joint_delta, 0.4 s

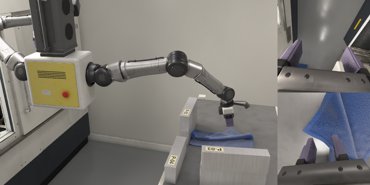R joints -5 105 -59 60 -39 41 32, 184 -882 1336, 2 -20 -98, -100 -5 -1, 40. L joints -14 125 39 118 130 -90 45, 368 316 1688, 0 0 -100, 0 -100 0, 94. Torso joints 762. Camera -1297 -765 2082, 90 24 -37, 25 -97 -3

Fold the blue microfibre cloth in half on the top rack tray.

R440429665383365541510500
